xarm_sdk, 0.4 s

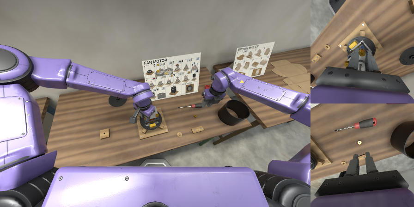R 460 -299 170, -1 -1 -100, 8 -100 1, 23. L 380 53 172, -1 0 -100, 58 81 -1, 23. Base. Head 0 57. Camera 120 0 714, 54 0 -84, 0 -100 0
right.set_servo_cartesian([460.3, -299.3, 170.4, 179.7, 0.3, 4.8])
right.set_gripper_position(205)
left.set_servo_cartesian([379.6, 53.1, 171.5, -179.6, -0.2, 144.5])
left.set_gripper_position(206)
base.move(0.0, 0.0, 0.0)
head.move(0.1, 57.4)

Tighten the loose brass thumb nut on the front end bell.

right.set_servo_cartesian([460.2, -299.3, 170.6, 179.7, 0.3, 4.8])
left.set_servo_cartesian([378.9, 53.3, 188.8, -179.6, -0.2, 196.6])
base.move(0.1, 0.0, 0.0)
head.move(0.1, 57.2)
